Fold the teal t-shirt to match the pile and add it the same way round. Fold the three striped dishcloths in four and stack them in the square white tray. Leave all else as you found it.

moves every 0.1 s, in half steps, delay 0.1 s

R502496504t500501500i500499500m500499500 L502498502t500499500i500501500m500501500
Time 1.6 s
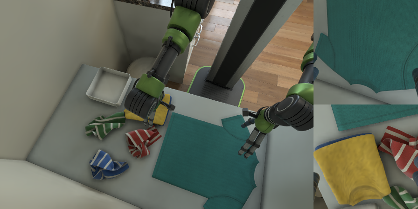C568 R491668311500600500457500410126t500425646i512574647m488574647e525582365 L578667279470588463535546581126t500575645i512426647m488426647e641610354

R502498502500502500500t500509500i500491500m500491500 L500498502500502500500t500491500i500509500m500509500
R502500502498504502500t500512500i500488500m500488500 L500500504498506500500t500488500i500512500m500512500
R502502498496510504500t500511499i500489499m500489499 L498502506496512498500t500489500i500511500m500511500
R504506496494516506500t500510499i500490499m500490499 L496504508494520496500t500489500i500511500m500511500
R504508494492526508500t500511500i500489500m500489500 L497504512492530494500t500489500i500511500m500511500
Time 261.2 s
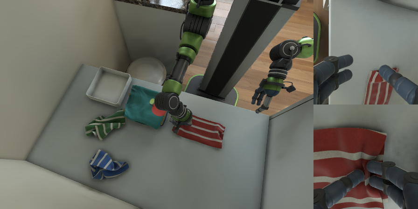C568 R519705306500600500405500532004t500489643i512510645m488511645e536629388 L603677316488591459475458413036t500527646i512474646m488474647e698612360

R504502500t500519489i500484492m500484492
R504502500t500520488i500483492m500483492
hold
R502500502
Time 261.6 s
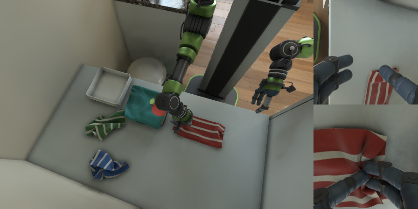C568 R520705306500600500405500532000t500495641i512505643m488506643e536629388 L603677316488591459475458413036t500527646i512474646m488474647e698612360

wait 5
R500498502t500516491i500487494m500487494
R500496502t500505498i500497499m500497499
Rt500492503i500508502m500508502
R500496502t500488504i500512503m500511503
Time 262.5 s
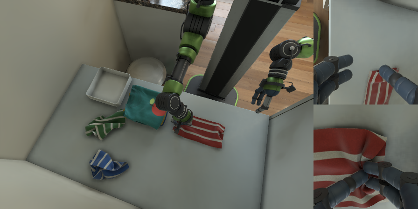C568 R520705306500600500405500532000t500494641i512505644m488506644e536629388 L603677316488591459475458413036t500527646i512474646m488474647e698612360

Rt500486504i500512503m500512503
Rt500492503i500507502m500507502
Rt500495502i500503501m500503501
Rt500494501i500504500m500503500
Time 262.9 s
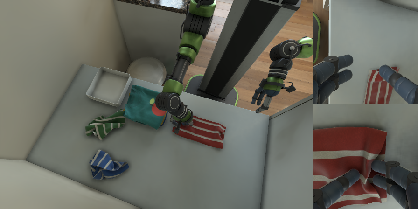C568 R520705305500600500405500532017t500483645i512516646m488517646e536629389 L603677316488591459475458413036t500527646i512474646m488474647e698612360

R500500502t500494501
R498498502t500492500i500504500m500504500
Rt500493500i500503500m500504500
R496498502t500492500i500504500m500504500
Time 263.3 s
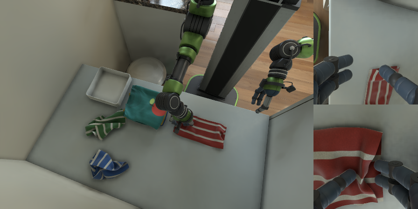C568 R520704306500600500405500532026t500477646i512520646m488520646e536629389 L603677316488591459475458413036t500527646i512474646m488474647e698612360

R496496502t500494500i500504500m500504500
R496492502t500493500i500505500m500505500
R496488502t500497500
R498484504t500499500i500505500m500505500
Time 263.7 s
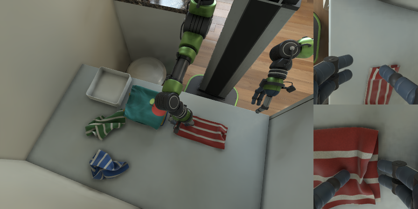C568 R520704306500600500405500532039t500468646i512525646m488525646e536629389 L603677316488591459475458413036t500527646i512474646m488474647e698612360

R498486504t500502500i500503500
R498488504m500502500
hold
hold
